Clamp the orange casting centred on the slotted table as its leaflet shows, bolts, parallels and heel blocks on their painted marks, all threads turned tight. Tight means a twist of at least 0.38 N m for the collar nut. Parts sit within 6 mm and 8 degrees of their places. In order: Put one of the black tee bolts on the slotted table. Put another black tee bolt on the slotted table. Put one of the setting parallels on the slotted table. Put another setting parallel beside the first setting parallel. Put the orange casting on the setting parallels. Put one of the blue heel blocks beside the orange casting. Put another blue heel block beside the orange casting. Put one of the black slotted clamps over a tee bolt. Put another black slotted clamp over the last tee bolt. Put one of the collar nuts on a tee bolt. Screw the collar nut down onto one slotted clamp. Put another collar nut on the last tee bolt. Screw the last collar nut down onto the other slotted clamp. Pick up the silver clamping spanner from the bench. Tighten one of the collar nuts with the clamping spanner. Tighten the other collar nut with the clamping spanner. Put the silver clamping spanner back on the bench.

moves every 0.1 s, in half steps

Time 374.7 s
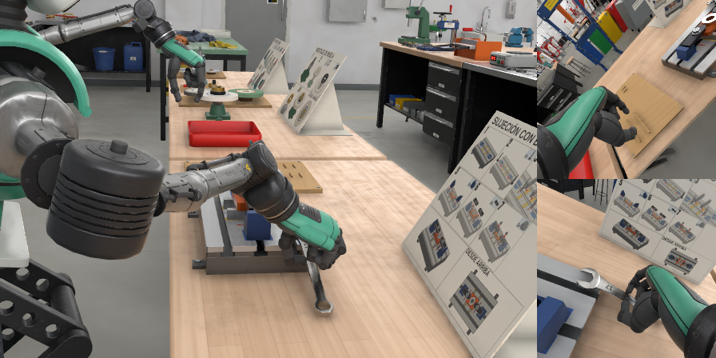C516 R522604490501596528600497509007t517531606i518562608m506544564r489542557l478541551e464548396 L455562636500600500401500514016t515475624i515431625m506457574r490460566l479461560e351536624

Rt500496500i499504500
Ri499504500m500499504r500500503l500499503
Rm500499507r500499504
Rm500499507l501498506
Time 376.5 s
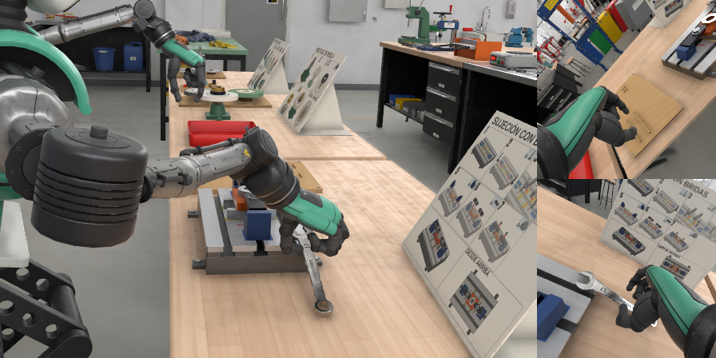C516 R522597488501596528599495514020t518523613i517573616m507543582r491540566l478539559e461544393 L455562636500600500401500514016t515475624i515431625m506457574r490460566l479461560e351536624

Rt499468512i506531509m498557544
Rt499474503i505518502m501555526
Rt497486499i505509499m503533506
Ri502503499m502514499
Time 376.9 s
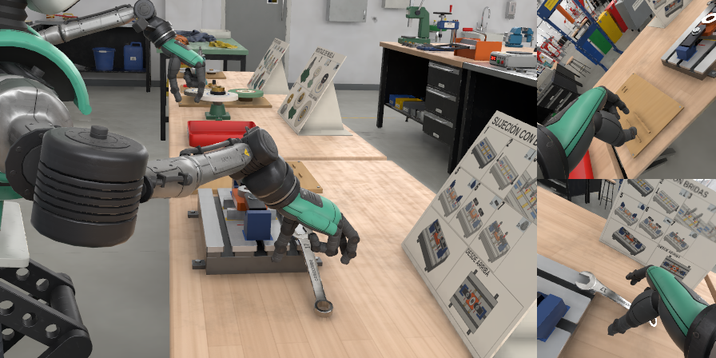C516 R522597488501596528599495514096t516490624i523603625m505601626r491540566l478539559e461544393 L455562636500600500401500514016t515475624i515431625m506457574r490460566l479461560e351536624

hold
Rt500504501i500497500m501496500
R500502500t500510501i500492500m501488500
R500504502t500515501i500490500m500487500
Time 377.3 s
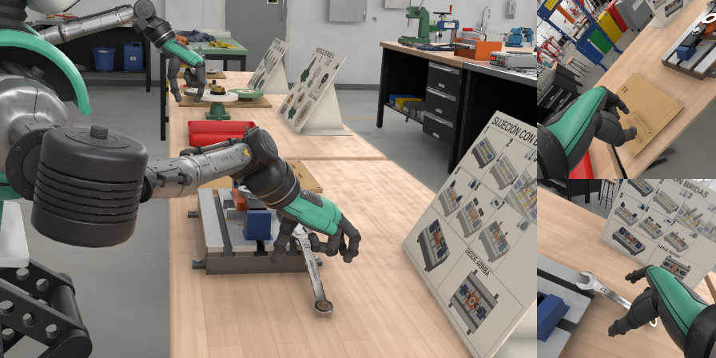C516 R522598488501596528599495514092t515492624i523599626m506600625r491540566l478539559e461544393 L455562636500600500401500514016t515475624i515431625m506457574r490460566l479461560e351536624

R499508504t500513500m500487500
R499512504500498500500t500511500i500492499m500488500
R499512504t500512500i500489500m500488500
R500512504t500514500i500488500m500488500
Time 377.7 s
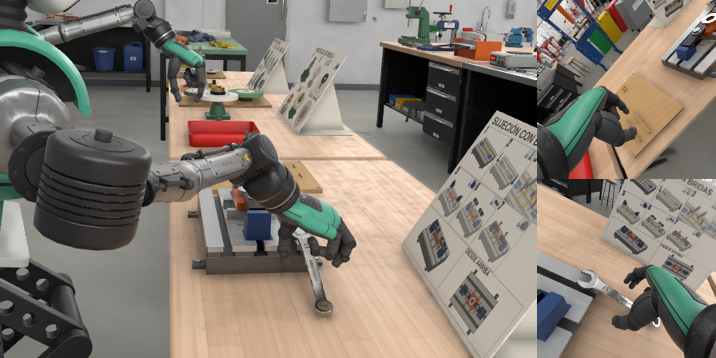C516 R521600488501596528599495515063t515508624i523588625m506584625r491540566l478539559e462545394 L455562636500600500401500514016t515475624i515431625m506457574r490460566l479461560e351536624

R500508502t500512500i500488500m500488500
R500508502t500510500i500488500m500488500
R498504502t500509500i500488500m500489500
Rt500509500i500489500m500495500
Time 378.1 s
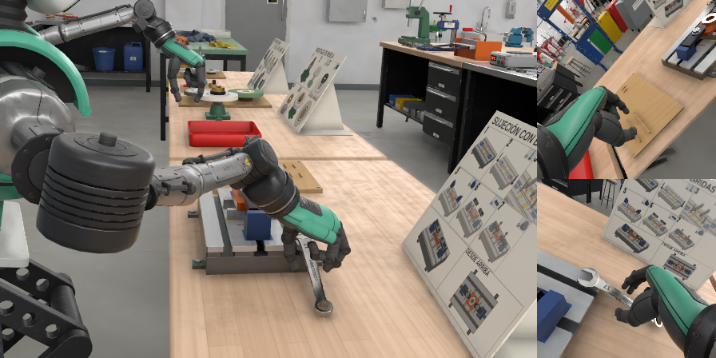C516 R522601489501596528599495515037t515520624i523574625m506571625r491540566l478539559e462546394 L455562636500600500401500514016t515475624i515431625m506457574r490460566l479461560e351536624

Rt500503500i500495500m500496500
R500500500t500503500i500496500
hold
Rt500507498i500496499m500497499r499501498l501500498
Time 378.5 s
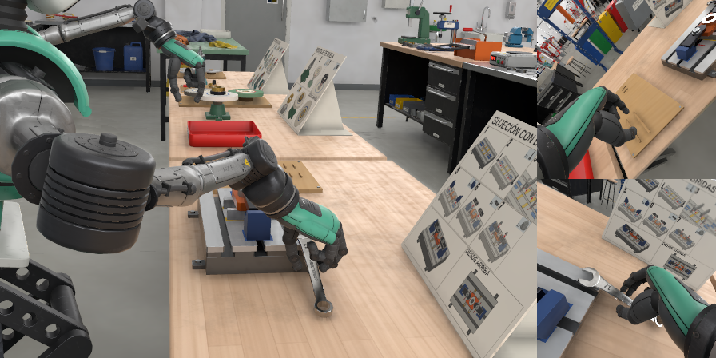C516 R521601489501596528599495515025t515526625i523566625m506566625r491540566l478539559e462546394 L455562636500600500401500514016t515475624i515431625m506457574r490460566l479461560e351536624

Rt500502500i500499500m500499500r499500500l501500500
Rm500500501
Rt500497501m500501501
Rt500504500i500495500m500495500r500500501
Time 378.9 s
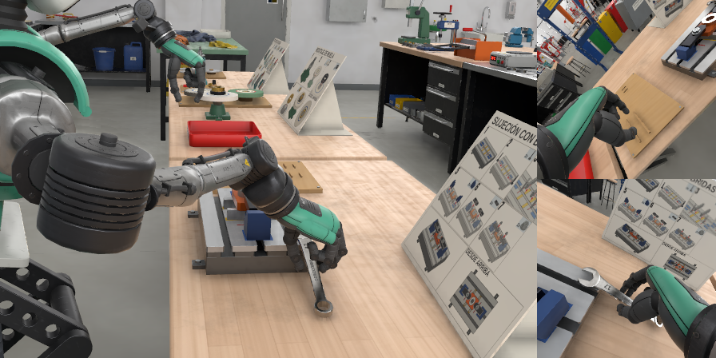C516 R521602489501596528599495515021t515529624i523565625m506565626r490540566l479539559e462546394 L455562636500600500401500514016t515475624i515431625m506457574r490460566l479461560e351536624

hold
Rt500505500i500494500m500494500
Rt500501500i500499500m500499500
Rt500505499i500498499m500498499r500500499l500500499
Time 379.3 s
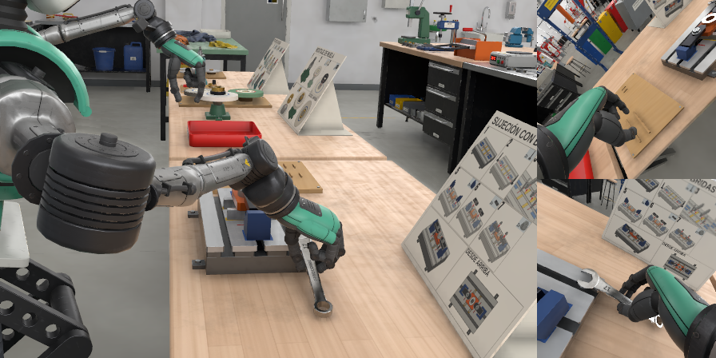C516 R521601489501596528599495515015t515531625i524561626m506561626r490540566l479539559e462546394 L455562636500600500401500514016t515475624i515431625m506457574r490460566l479461560e351536624

Rt500506498i500498499m500498498r500500497l500500497
Rt500508498i500496499m500496498
Rr500500497
Rr500500497l501501498
Ri499496499l501501498
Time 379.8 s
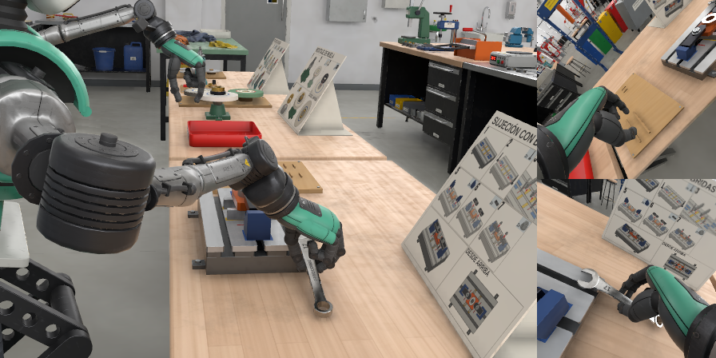C516 R521602489501596528599495515014t515532624i524561626m506561625r490540562l479540556e462546394 L455562636500600500401500514016t515475624i515431625m506457574r490460566l479461560e351536624

hold
Rt501509497i499495498m500495498r500501498l500500498
Rt502517495i498491497m499492497
Rt503523492i498488496m499489496r500501498l500501498
Rt503524492r500501498l500501498
Rm500489495r500501498
Rr500501498l500501498
Rm499489495
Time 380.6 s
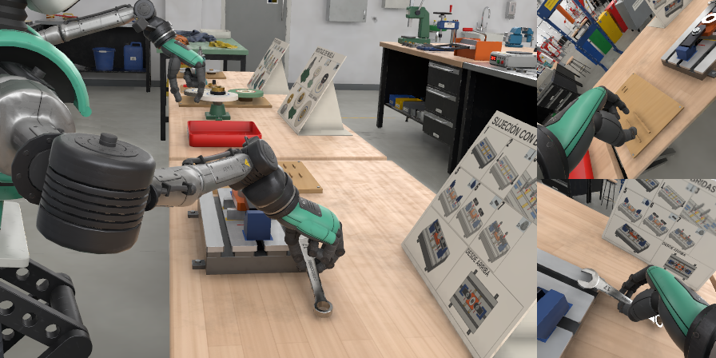C516 R521602489501596528599495515012t516533624i524560626m507560625r490542557l478542551e462546394 L455562636500600500401500514016t515475624i515431625m506457574r490460566l479461560e351536624

hold
Rt502523491r500501499
hold
R500492500
R500482500
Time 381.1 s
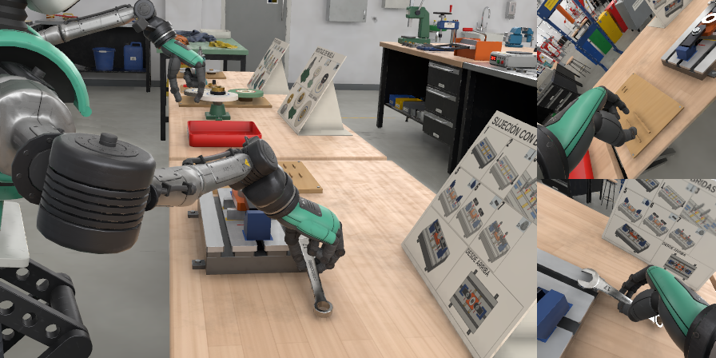C516 R521602489501596528599495515012t515533624i524560626m506560625r490543556l478542551e462546394 L455562636500600500401500514016t515475624i515431625m506457574r490460566l479461560e351536624

R500462500
R500442500
R498426500
R500418498
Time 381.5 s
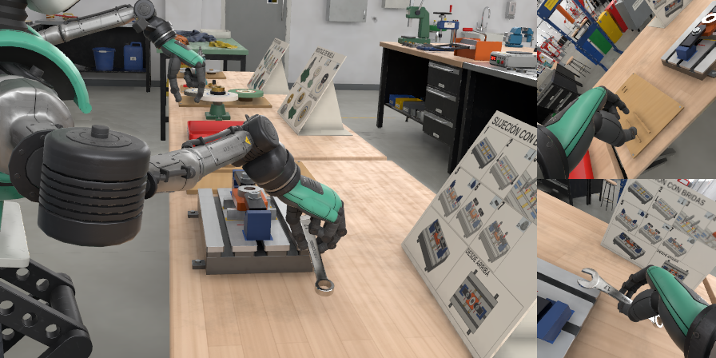C516 R521591489501596528599494515012t515533624i524560626m506560625r490543556l478542551e462544393 L455562636500600500401500514016t515475624i515431625m506457574r490460566l479461560e351536624

R498416502500498500500
R501416506500496498500
R499422522498488496500
R499430544495476495500
